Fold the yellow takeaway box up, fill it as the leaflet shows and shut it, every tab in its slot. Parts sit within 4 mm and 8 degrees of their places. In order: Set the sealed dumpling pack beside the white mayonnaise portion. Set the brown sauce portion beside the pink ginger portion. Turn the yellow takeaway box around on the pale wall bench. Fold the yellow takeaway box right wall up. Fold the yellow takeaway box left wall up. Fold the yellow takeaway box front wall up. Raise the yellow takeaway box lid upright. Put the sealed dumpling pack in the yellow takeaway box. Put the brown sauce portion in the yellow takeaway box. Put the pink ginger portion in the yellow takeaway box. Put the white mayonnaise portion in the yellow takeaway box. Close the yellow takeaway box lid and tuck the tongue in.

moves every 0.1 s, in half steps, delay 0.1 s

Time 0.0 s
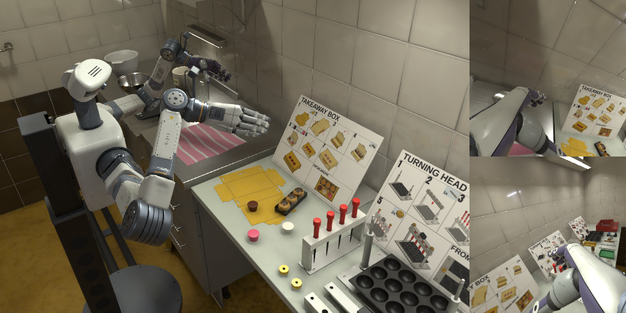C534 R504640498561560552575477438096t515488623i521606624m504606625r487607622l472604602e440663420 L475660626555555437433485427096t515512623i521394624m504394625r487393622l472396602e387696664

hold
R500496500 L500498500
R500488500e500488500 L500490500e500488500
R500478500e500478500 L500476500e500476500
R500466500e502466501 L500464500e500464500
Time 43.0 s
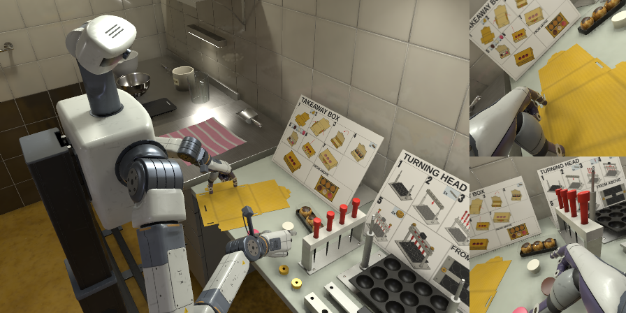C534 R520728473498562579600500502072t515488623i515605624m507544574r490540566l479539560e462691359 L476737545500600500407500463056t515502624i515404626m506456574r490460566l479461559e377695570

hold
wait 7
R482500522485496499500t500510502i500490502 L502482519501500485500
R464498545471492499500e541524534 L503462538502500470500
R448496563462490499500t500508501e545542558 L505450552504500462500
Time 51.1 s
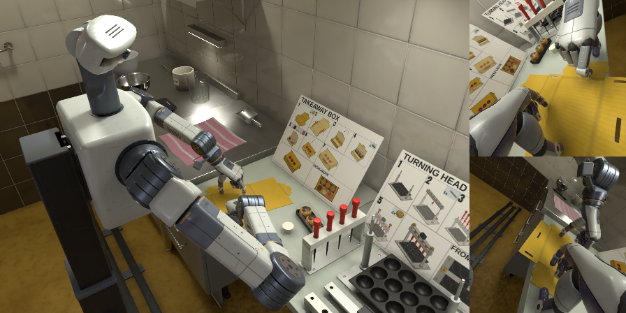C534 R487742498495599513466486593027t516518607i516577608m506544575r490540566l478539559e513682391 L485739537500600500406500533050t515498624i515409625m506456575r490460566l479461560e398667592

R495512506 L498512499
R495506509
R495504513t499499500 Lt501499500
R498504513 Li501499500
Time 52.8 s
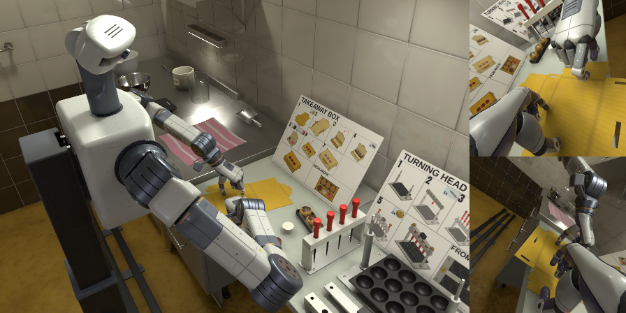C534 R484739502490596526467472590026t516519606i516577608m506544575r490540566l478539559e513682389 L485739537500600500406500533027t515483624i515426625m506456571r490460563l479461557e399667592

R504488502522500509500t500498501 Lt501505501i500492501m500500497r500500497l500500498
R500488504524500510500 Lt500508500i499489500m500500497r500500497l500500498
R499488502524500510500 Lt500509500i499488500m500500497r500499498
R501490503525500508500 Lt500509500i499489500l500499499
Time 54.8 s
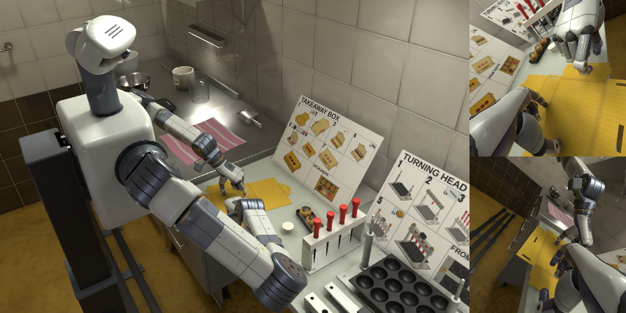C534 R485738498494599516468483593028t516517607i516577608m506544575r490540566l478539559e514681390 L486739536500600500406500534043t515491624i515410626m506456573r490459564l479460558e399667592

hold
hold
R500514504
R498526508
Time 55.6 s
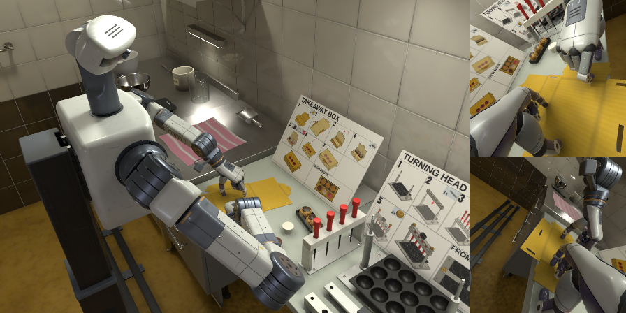C534 R485743499495599513468486594028t516517607i516577608m506544575r490540566l478539559e513683392 L486739536500600500406500534044t515492624i515410626m506456573r490459564l479460558e399667592

R495506513
R495506513
R496506512
R498504508t501501499
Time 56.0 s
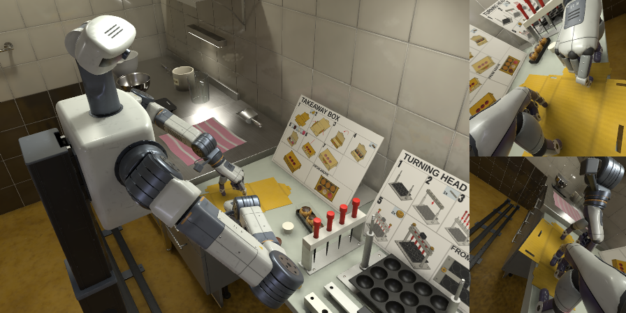C534 R484743501496599513468486594029t516516607i516577608m506544575r490540566l478539559e513684394 L486739536500600500406500533044t514492624i515410626m506456573r490459564l479460558e399667592

R499502506
R499500506
R499496506t500502499
R497492505
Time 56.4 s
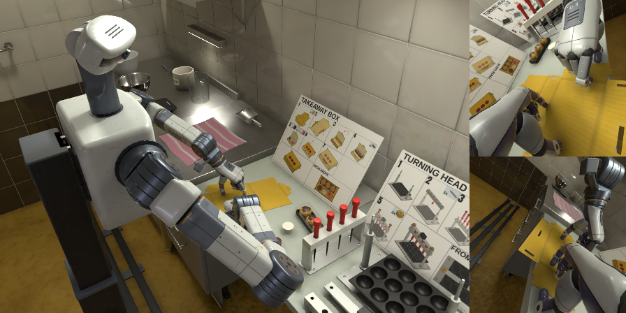C534 R484743501496599513468487594029t517516607i516577608m506544575r490540566l478539559e513684394 L486739536500600500406500533044t514493624i515411626m506456573r490459564l479460558e399667592

R499490506504500502500
R499490506505500503500t499502499
R501488507512500504500
R499486506517500506500
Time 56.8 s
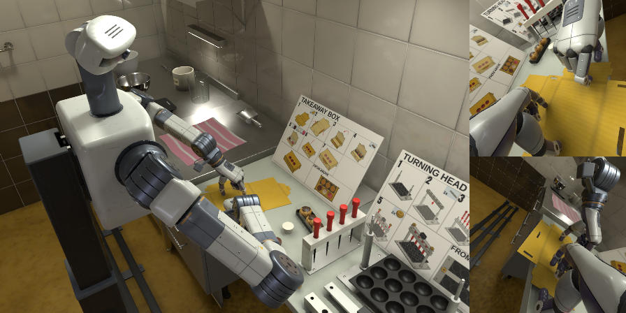C534 R484741502494599516469483593028t517517607i516577608m506544575r490540566l478539559e513684393 L486739537501600500406501533045t513494624i515411626m506456573r490459564l479460558e399667592

R499486506521500506500t498502499
R499486506523500507500
R499486506522498509500
R498486508522498509500t498503499
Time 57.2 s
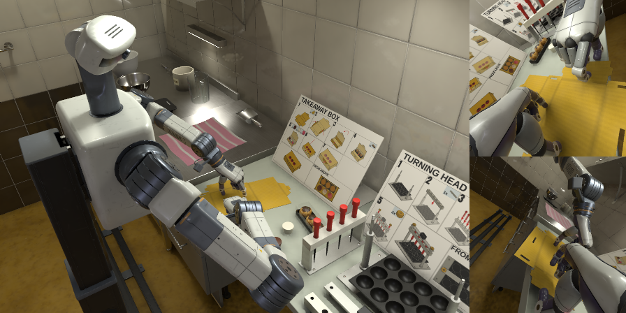C534 R484738502490595530470469590028t517517607i516577608m506544575r490540566l478539559e513682389 L486739537501600500406501533046t512495624i514411626m506456573r490459564l479460558e399667592

R500486509525500508500
R498488508527500509500e516476495
R501490507525500508500t498502499e509484496
R503492508519500507500e489508490
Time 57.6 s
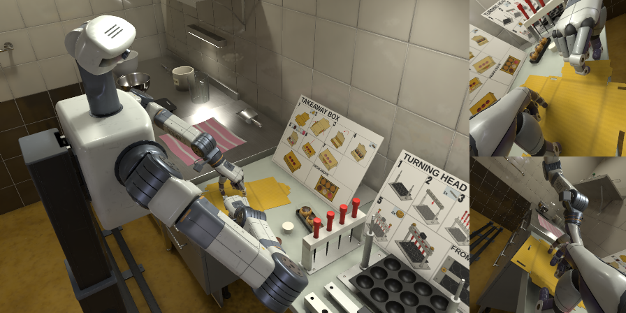C534 R483736503485589542471455584027t516518606i516577608m506544575r490540566l478539559e515678387 L486739537501600500406501533047t512496624i514411626m506456573r490459564l479460558e399667592

R503492508517502506500e463534479
R503494508513500505500e464534482
R503500508508500502500t498500500
R501500507
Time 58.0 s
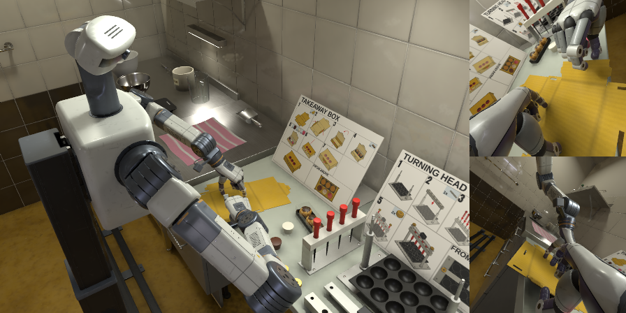C534 R483734504482584551473446580026t515519606i516577608m506544575r490540566l478539559e510682384 L486739537501600500406501533047t512496624i514411626m506456573r490459564l479460558e399667592

Rt501499501
Rt501499501
hold
Rt501499500
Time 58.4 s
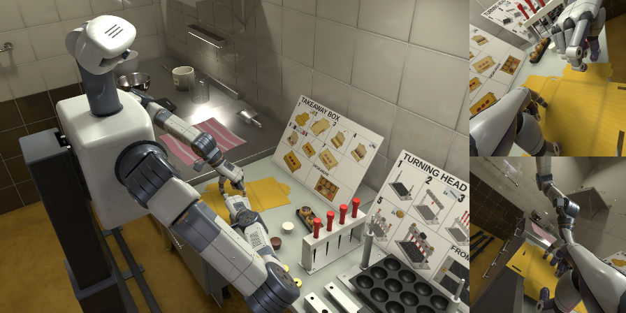C534 R483734504482584552473445579027t515518607i516577608m506544575r490540566l478539559e510682384 L486739537501600500406501533047t512496624i514411626m506456573r490459564l479460558e399667592

R502504501495500497500e525478513
R499504497488500496500e539464520
R499502497484500496500e521480511
R500504496482500495500
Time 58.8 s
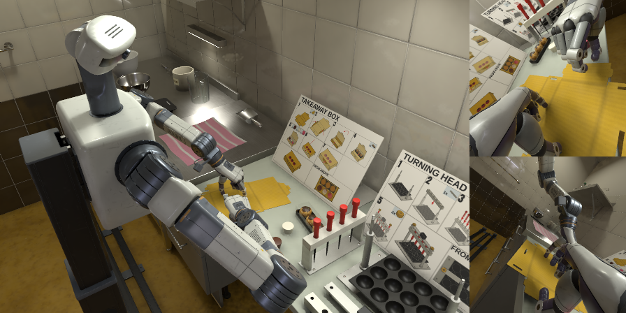C534 R483735504484587546472451582028t516517606i516577608m506544575r490540566l478539559e514678386 L486739537501600500406501533048t512496624i514411626m506456573r490459564l479460558e399667592

R500508496479502494500e478526495
R501510494473502491500e477532502
R502512492465502489500e480532512
R505514491460502486500e494524526
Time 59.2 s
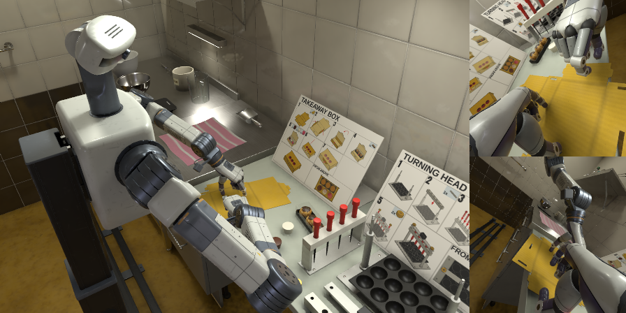C534 R483737502489595530470468590028t516517606i516577608m506544575r490540566l478539559e511683387 L486739537501600500406501533048t512496624i514411626m506456573r490459564l479460558e399667592

R504512493462502487500
R502508496476502490500
hold
hold
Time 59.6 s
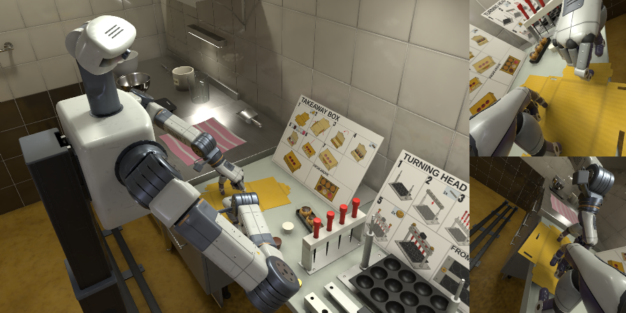C534 R484739500496599513470486594028t516517606i516577608m506544575r490540566l478539559e511686392 L486739537501600500406501533048t512496624i514411626m506456573r490459564l479460558e399667592

R500500500
hold
R499508502
R499522506
R498528508
